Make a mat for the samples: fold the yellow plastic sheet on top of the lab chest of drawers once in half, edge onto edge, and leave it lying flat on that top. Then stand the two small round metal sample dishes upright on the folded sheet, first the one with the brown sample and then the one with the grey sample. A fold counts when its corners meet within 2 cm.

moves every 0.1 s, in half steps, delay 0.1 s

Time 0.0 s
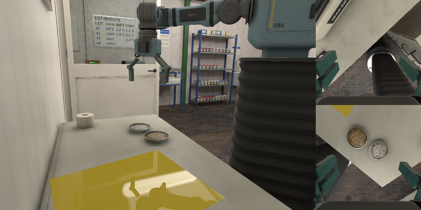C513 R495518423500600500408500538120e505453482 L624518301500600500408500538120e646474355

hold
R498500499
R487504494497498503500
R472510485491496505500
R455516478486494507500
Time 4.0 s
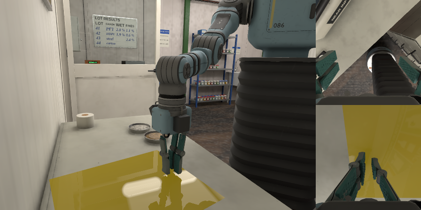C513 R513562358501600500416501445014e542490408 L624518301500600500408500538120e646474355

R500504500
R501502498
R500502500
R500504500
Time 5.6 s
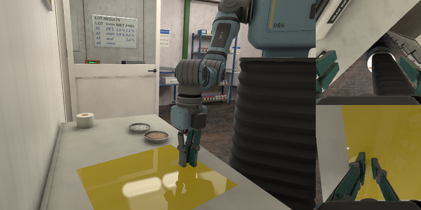C513 R525563370500600500417500445013e550509423 L624518301500600500408499538120e646474355

R527504527
R522506520
R515506515
R509506510
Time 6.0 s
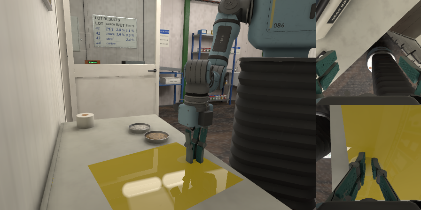C513 R530563374500600500416500445013e554513428 L624518301500600500408500538120e646474355

hold
hold
R502504501
hold
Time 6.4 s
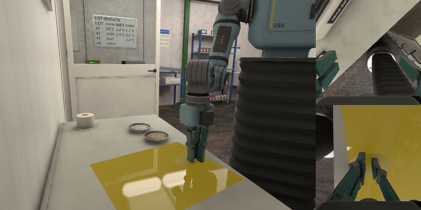C513 R530563375500600500417500445013e555514429 L624518301500600500408500538120e646474355

hold
R502494501
R498484499500500500508
R486482492
R475488482500500500519
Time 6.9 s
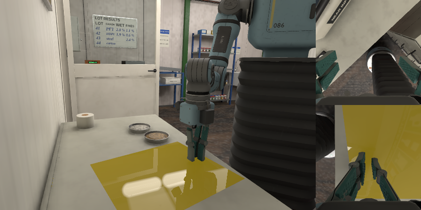C513 R531562375500600500417500445016e555514429 L624518301500600500408500538120e646474355

R461494474
R451498467500500500519
R446500465
R446500465497498501518
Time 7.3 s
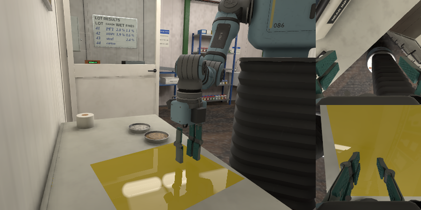C513 R523561370501600501417501445042e549508423 L624518301500600500408500538120e646474355

R447500466
R453500468498500504500
R463504475
R475508482
